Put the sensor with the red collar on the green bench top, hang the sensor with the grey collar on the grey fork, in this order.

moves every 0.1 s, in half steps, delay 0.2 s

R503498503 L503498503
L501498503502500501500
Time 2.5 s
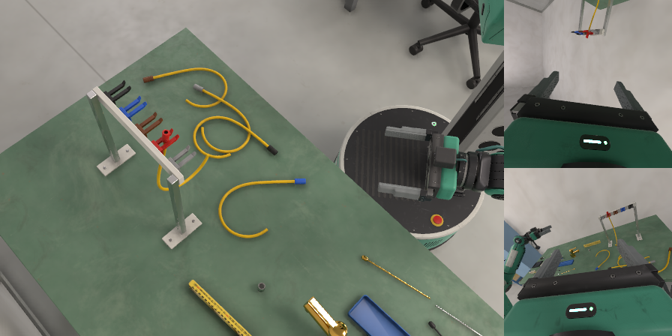C564 R568725504450510414418528550110e645796572 L571728365404516522477501403110e706762357

L496496505506502502500
L489492509516502503500
L477490512526504504500e476508490
L468488515535506507500e466510487
L460486519546510507500e459514485
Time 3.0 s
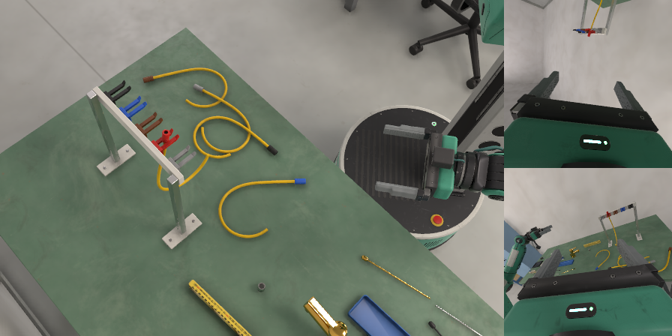C564 R568725504450510414418528550110e645796572 L567727367404511526476512404110e703763356

L451482520555512505500e447516481
L443478519564512504500e440516478
L434478521571512502500e432516478
L429478519576514499500e424512475
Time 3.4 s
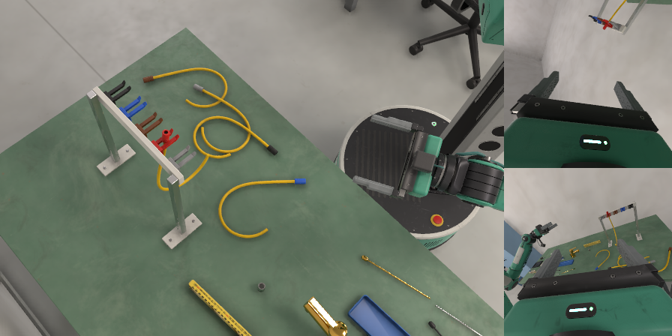C564 R568725504450510414418528550110e645796572 L558724370406497534468543415110e692767352

L422482515581516497500e418506473
L413486510585516492500e412500473
L406494505588514487500e410494473
L403502502590512483500e410486473
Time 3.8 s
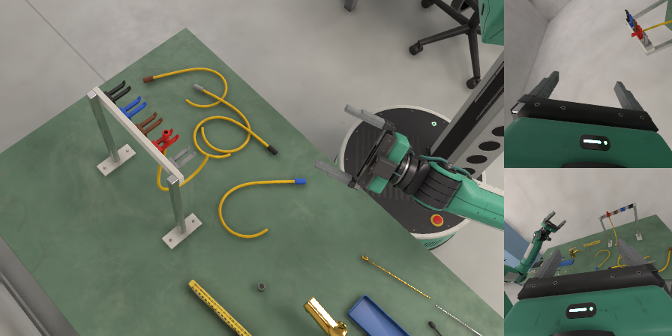C564 R568725504450510414418528550110e645796572 L537720374410475536463587467110e673768346

L401512495589508478500
L401520487585504477500
L409530483582498480500e419484491
L419538484577490483500e425490499
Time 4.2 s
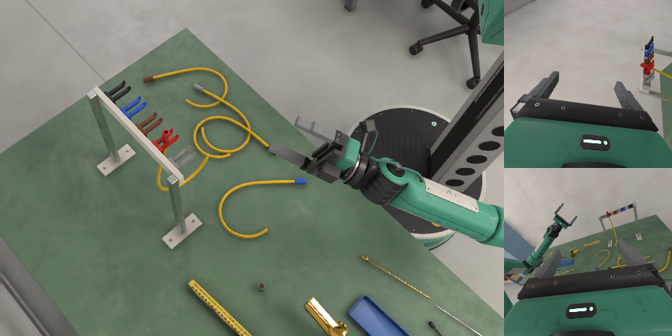C564 R568725504450510414418528551110e645796572 L517722373408469524475594525110e653765342

L429544492573486484500e429496506
L436550504568482484500e428504514
L444552518561480486500e427510525
L452552533555480486500e427510531
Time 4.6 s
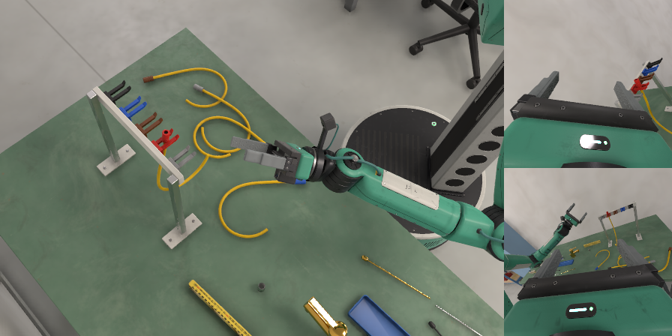C564 R568725504450510414418528551110e645796572 L499731371404473500481567572110e637766344

L459550543550482487500e428508533
L465546550546484488500e428504535
L471542556540484488500e430502534
L477536558534484486500e433496533
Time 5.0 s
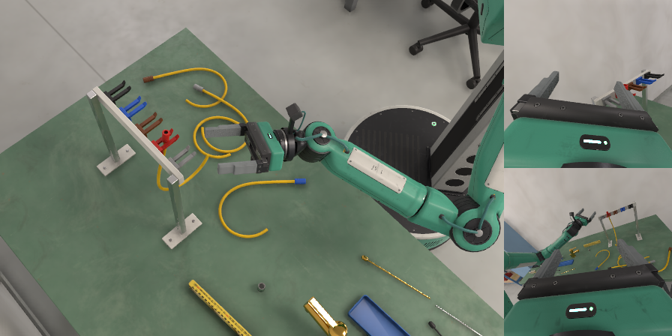C564 R568725504450510414418528551110e645796572 L488743378403488478475535590110e622768351

L482532555530486486500e439494533
L487524553523488488500e444490530
L493520548518488489500e449490528
L497514541516490490500e457488524
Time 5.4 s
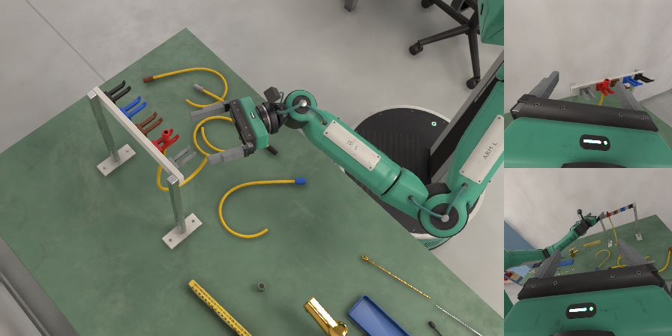C564 R568725504450510414418528550110e645796572 L482751390406504465466515593110e609767358

L499510535513492494500e464490520
L501508530508494494500e471492518
L501504521506494496500e477492513
L502500513505496497500e484494510
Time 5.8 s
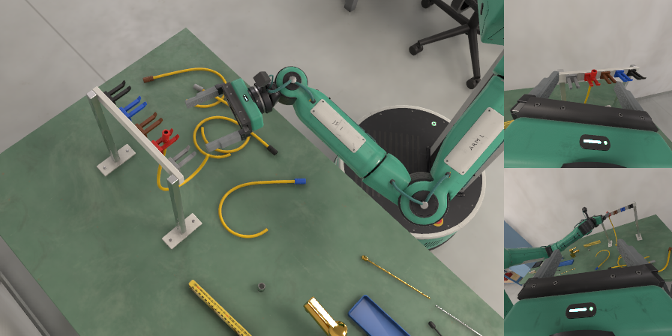C564 R568725504450510414418528550110e645796572 L481755399410515459459507591110e601765363

hold
hold
hold
hold
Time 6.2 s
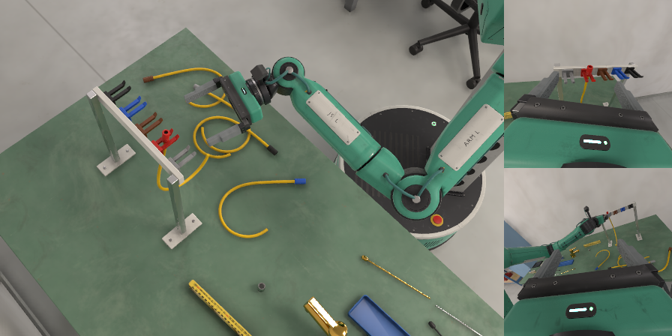C564 R568725504450510414418528550110e645796572 L481755401411517458458506591110e599764363

hold
L505496504
hold
L504496501
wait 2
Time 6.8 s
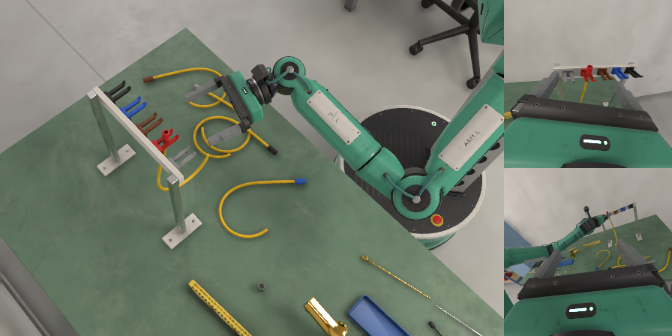C564 R568725504450510414418528550110e645796572 L481755401411517458458506591110e599764363

L494500498500500500460
L485502495500500500460
L471506491498500499460
L460508487498500499460
L455510483498500499472
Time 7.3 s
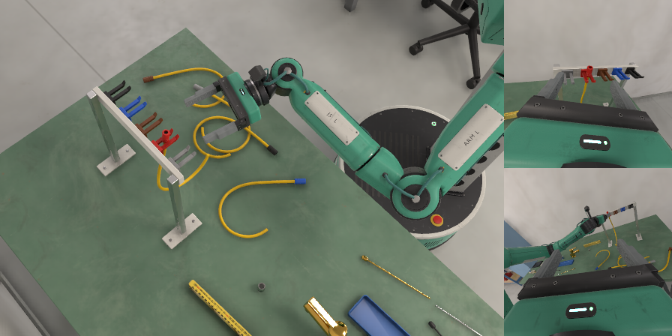C564 R568725504450510414418528550110e645796572 L477756400411517457458506590062e598764365

L456508486500500500488
L462508488e479490512
L468504488
L478502489
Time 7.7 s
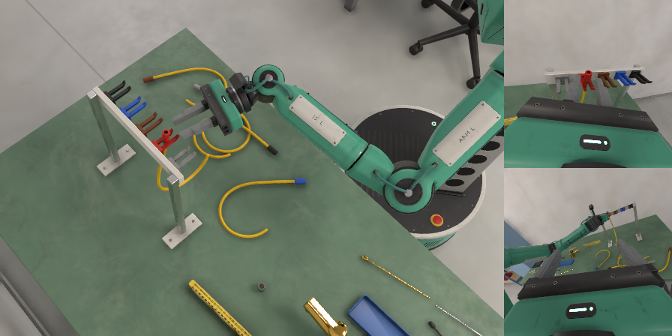C564 R568725504450510414418528550110e645796572 L467759396411517457458506590029e593762368

L489500494
L497498497
L502498501500502500497
hold
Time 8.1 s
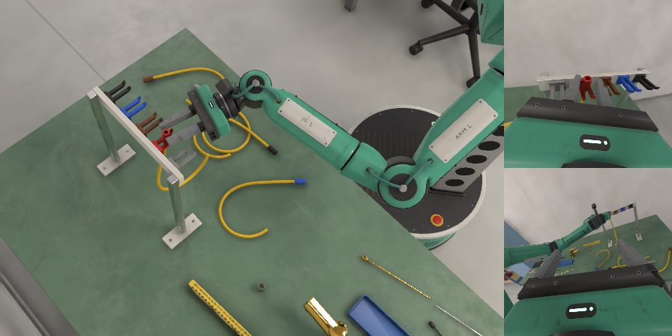C564 R568725504450510414418528550110e645796572 L463760394411517457458507590029e592761369

L504498501498500499474
hold
R502500501 L501498503
hold
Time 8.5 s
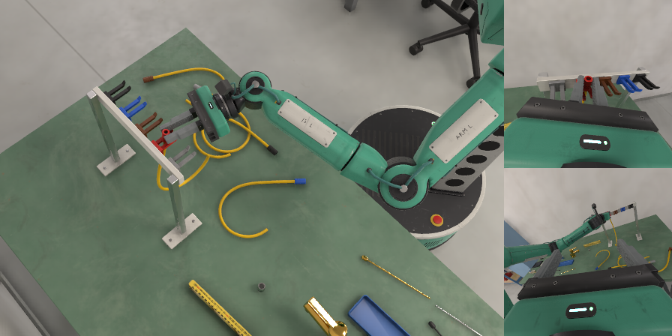C564 R568725504450510414418528550110e645796572 L464760394411517457458507591015e592761369

hold
hold
hold
hold
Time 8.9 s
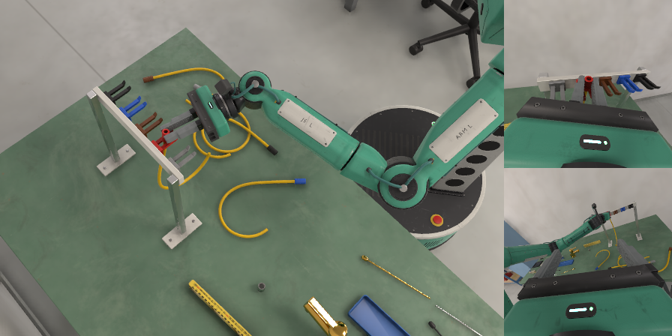C564 R568725504450510414418528550110e645796572 L463760394411517457458507590014e592761369

hold
hold
hold
hold
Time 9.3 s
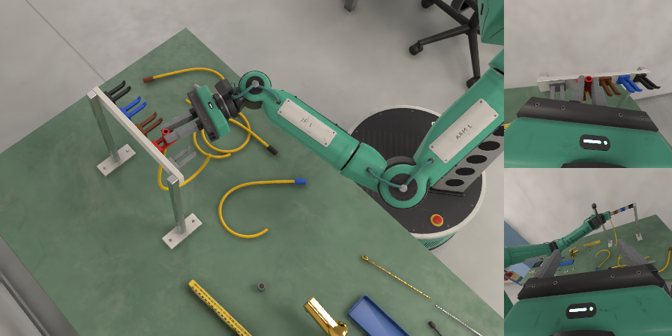C564 R568725504450510414418528550110e645796572 L463760394411517457458508590014e592761369

hold
hold
L501494503
L505488504
L513484513501500503500
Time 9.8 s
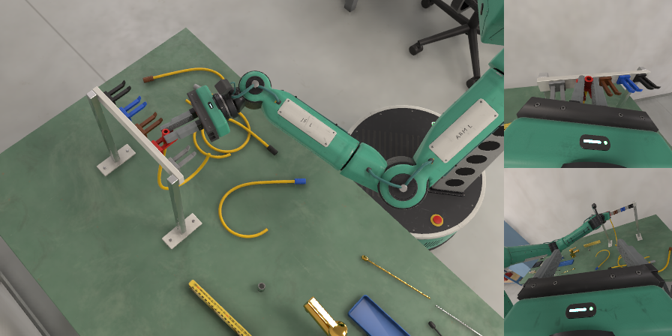C564 R568725504450510414418528550110e645796572 L463760394411517457458508590014e592761369

L524482523
L540486532498502499500
L550490535495504496500
L553498524490510491500
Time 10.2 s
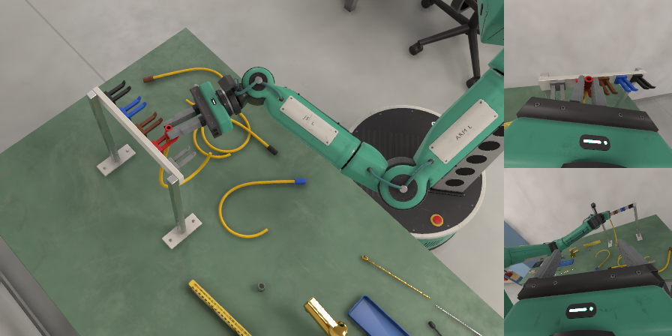C564 R568725504450510414418528550110e645796572 L468757399411517458459508591014e593762368

L554502509485516487500e528482452
L554502496482520484500
L556504491481522481500
L556506491479522481500
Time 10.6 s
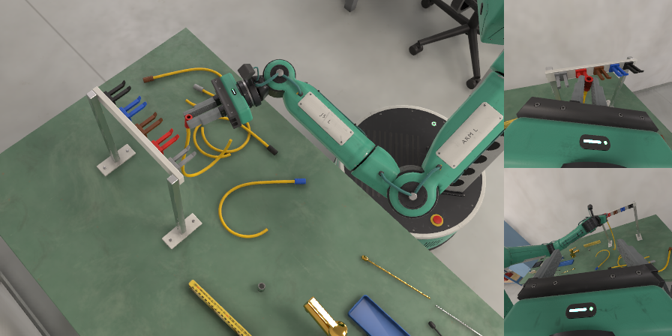C564 R568725504450510414418528550110e645796572 L480758401408521466470520593014e600759359

L555506493479522481500
L555506493480522479500
L555504493480524479500
L557506491479524481500
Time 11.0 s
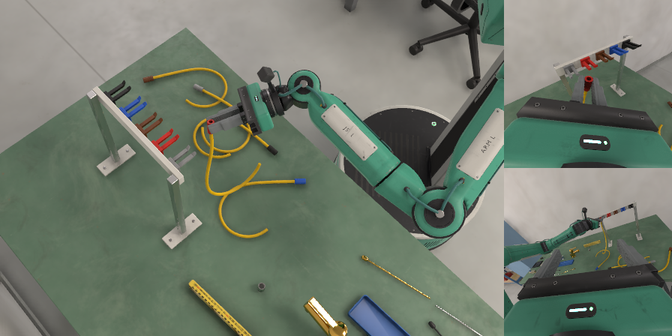C564 R568725504450510414418528550110e645796572 L492760399408531477490538592014e609751345

L557506491479522481500e534440452
L557506491479522481500
L556506491480522479500
L557508491480524479500
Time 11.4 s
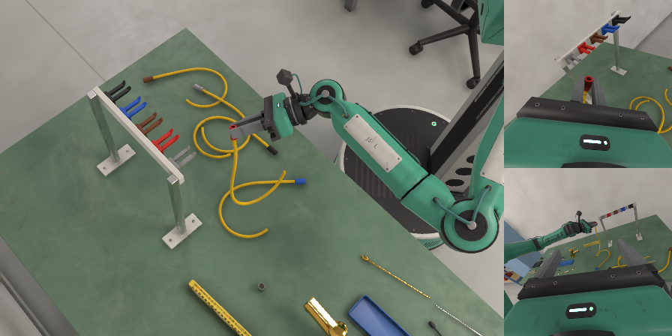C564 R568725504450510414418528550110e645796572 L503761397409540486510551586014e617737334

L557506491479524481500
L557510491479522481500
L555516493480522479500
L553522492480522479500
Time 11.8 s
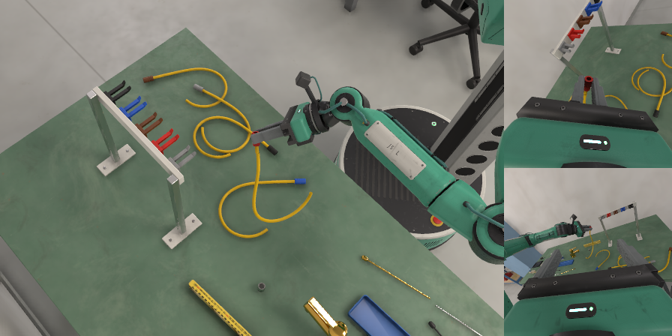C564 R568725504450510414418528550110e645796572 L517764394416554495535561571014e625725328

L553526492479522481500
L554528490479524481500
L554528490480524479500
L554528490480522479500
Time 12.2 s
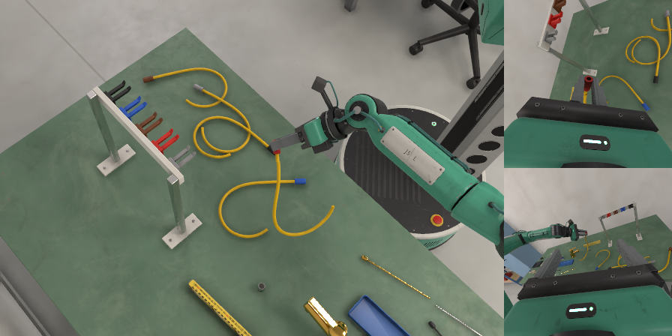C564 R568725504450510414418528550110e645796572 L527769392423564499553564555014e631716324

L554528490479522481500
L554528490479522481500
L554530490479522481500
L554532490477522480500
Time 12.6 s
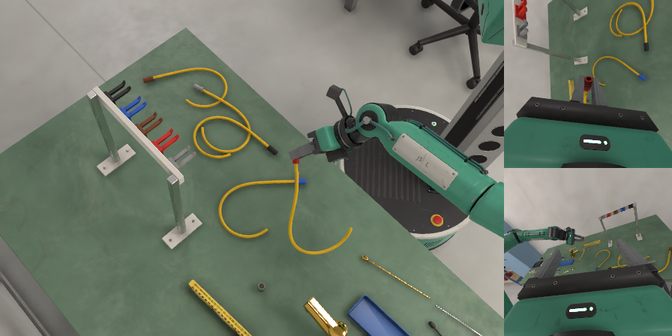C564 R568725504450510414418528550110e645796572 L540777389436577501573561532014e636709323

L550534489477522480500
L540546494480522479500
L531560502480522479500
L522576505479522481500
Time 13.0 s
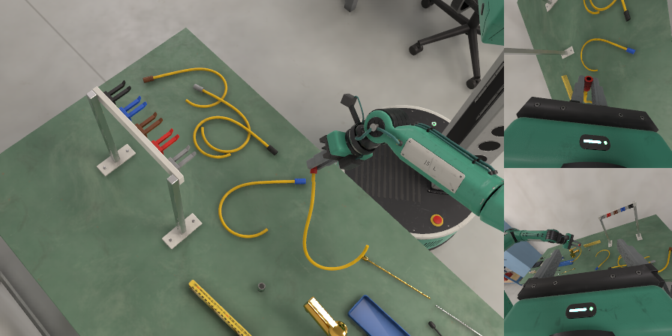C564 R568725504450510414418528550110e645796572 L550786387448585498585552508014e637708322

L515584507479522481500
L512586508479522481500
L513582511479522481500
L514576509479522481500e463558524
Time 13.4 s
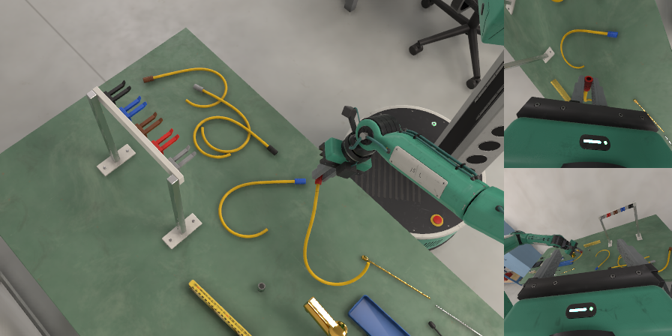C564 R568725504450510414418528550110e645796572 L553804388461592491591538486015e631721325

L511570506480520483500
L510568508480520483500
L512568508479522481500
L511566506479522481500
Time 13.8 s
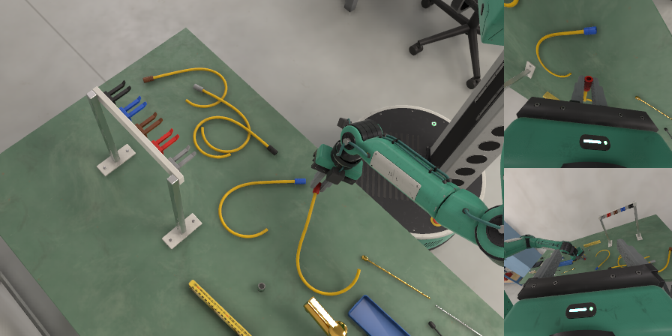C564 R568725504450510414418528550110e645796572 L555821389472594483592521466015e623734331

L511564506480520483500
L511558506485516487500
L508550507490510491500
L505536504495504496500
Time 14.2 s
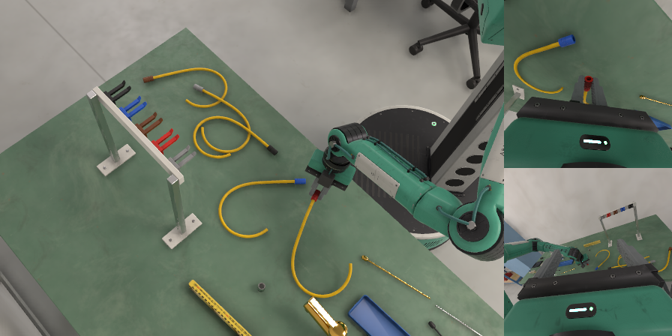C564 R568725504450510414418528550110e645796572 L557836390481594473587503450015e618745337

L505520504
L503508503
hold
hold
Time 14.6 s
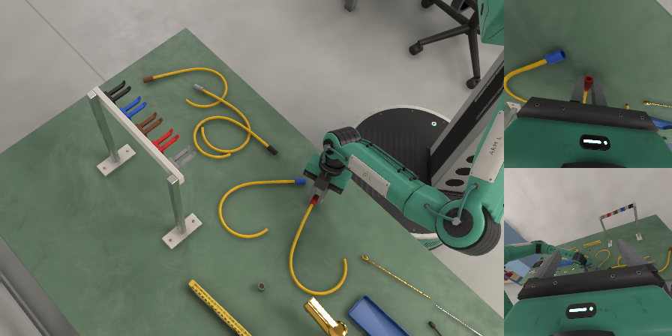C564 R568725504450510414418528550110e645796572 L558842391483594471586500449015e617748340

hold
L502498501
L502504501
L502508501
L501508503
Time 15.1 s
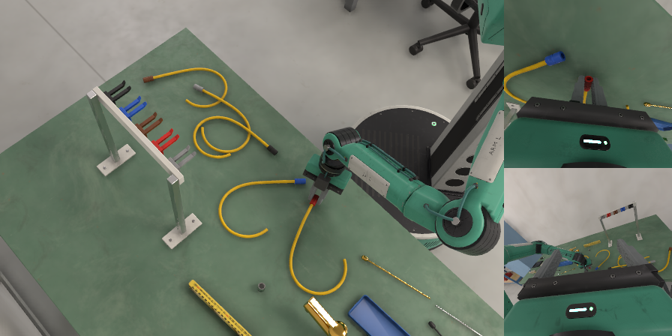C564 R568725504450510414418528550110e645796572 L558843391483594471586500449015e617749340

L501508503
L502510501
L502510501
L502508501
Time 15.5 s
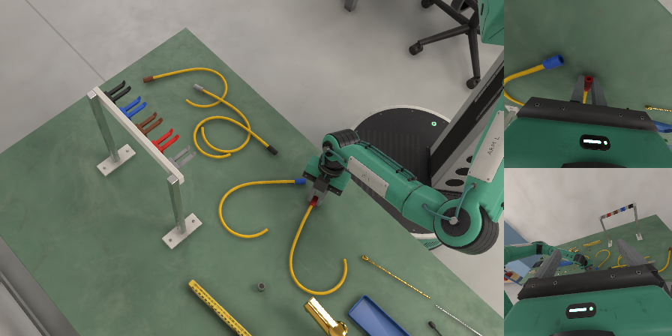C564 R568725504450510414418528550110e645796572 L558845391483594471586500449015e617750341

L502498501
hold
hold
hold
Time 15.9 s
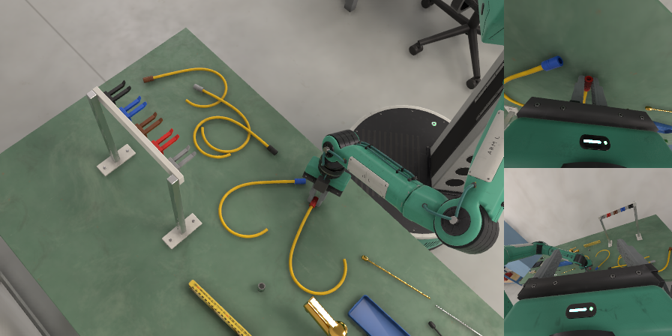C564 R568725504450510414418528550110e645796572 L558845391483594471586500449015e617750341

hold
hold
L501496503500500500517
hold
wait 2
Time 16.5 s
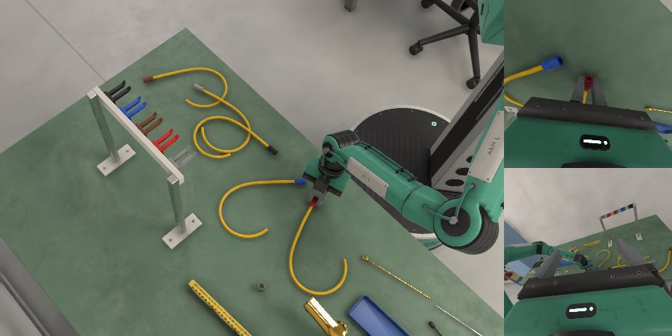C564 R568725504450510414418528550110e645796572 L558845391483594471586500449024e617750341

hold
hold
hold
L501488503
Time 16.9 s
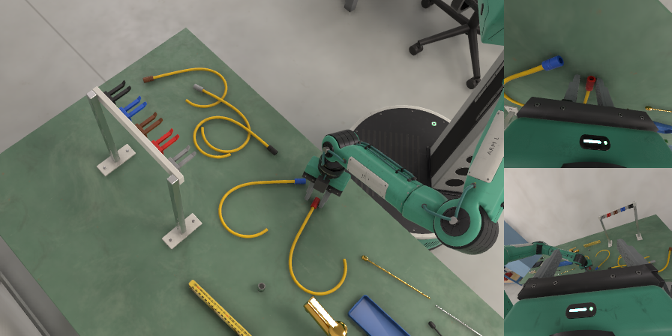C564 R568725504450510414418528550110e645796572 L558845391483594471586500449031e617750341

L499478504500498500500
L491460514504492501500
L481448525508486502500
L468448540510478503500
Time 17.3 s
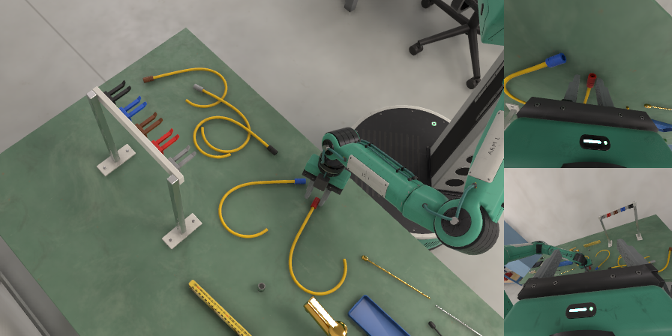C564 R568725504450510414418528550110e645796572 L556839393483595473588502452031e616748340

L456456553512472502503
L449466561514470502500
L445474564516470503500
L445478566515468505500
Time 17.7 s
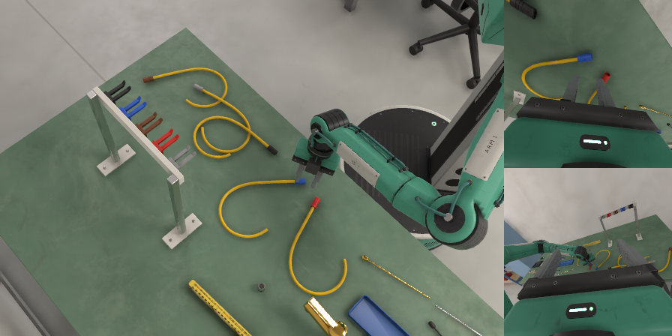C564 R568725504450510414418528550110e645796572 L546830405487597479596507472034e610751345

L445476566515468505503
L444476568516468503500
L443476566516468503500
L443476566515468505500
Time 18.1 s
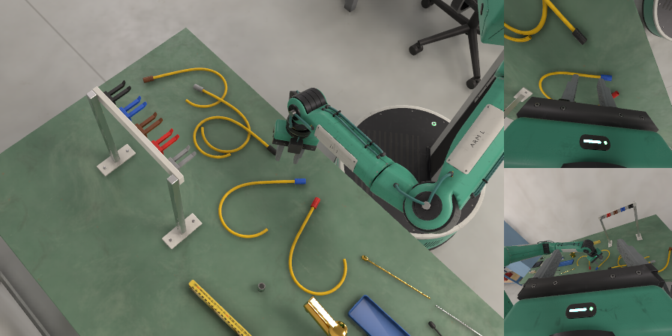C564 R568725504450510414418528550110e645796572 L533826420488599488599512498037e602757355

L445478566515468505500
L444478568515468505500
L442480567517468506503
L437484570517468506500
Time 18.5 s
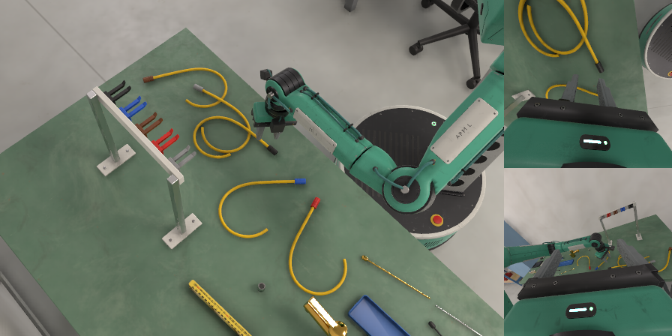C564 R568725504450510414418528550110e645796572 L521822433488599496597513521037e594762368

L437490572515468505500
L437490572515468505500
L437492572515468505500
L437492572515468505500
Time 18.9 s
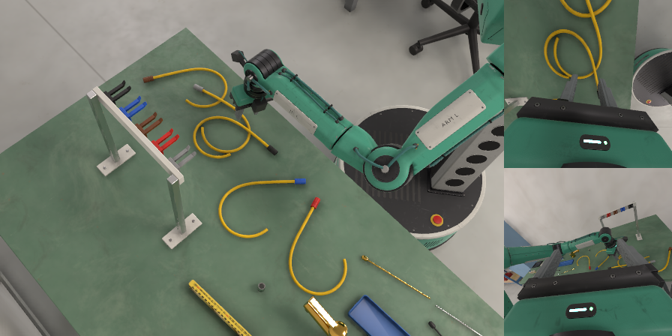C564 R568725504450510414418528550110e645796572 L507819448485599505588512546040e586765383

L437490572515468505500
L435490571517468506500e466488579
L435492571517468506500
L438492568515468505500
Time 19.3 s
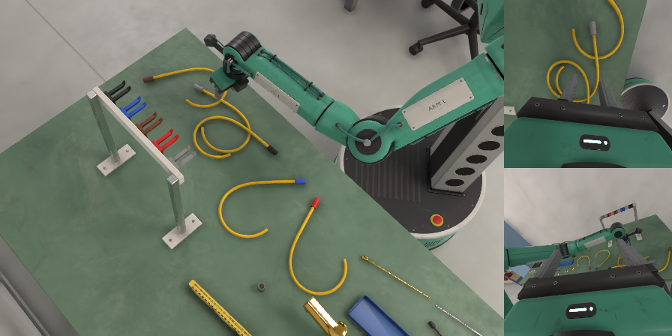C564 R568725504450510414418528550110e645796572 L492818465480597512574506567040e578765401

L444492562513472504500
L458492545509480505500
L474494529507486504500
L490496511
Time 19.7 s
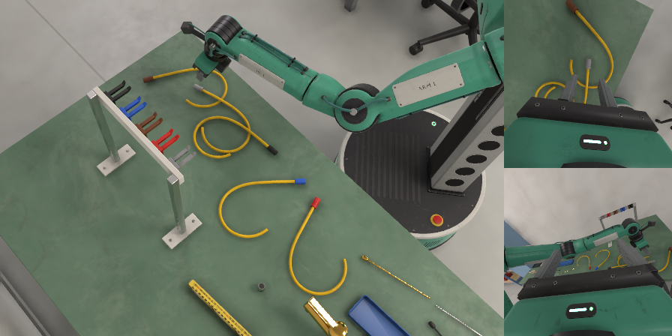C564 R568725504450509414418528550110e645796572 L480816479474595517557500582040e573760417

L497496501
hold
hold
hold
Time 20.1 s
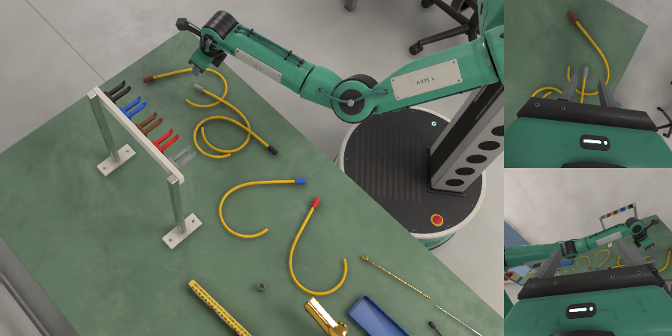C564 R568725504450509414418528550110e645796572 L478816480473595518556500583040e572760419

hold
L503498497
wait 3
R503502499 L503502499
R503516499e496518499 L503514499e496512505
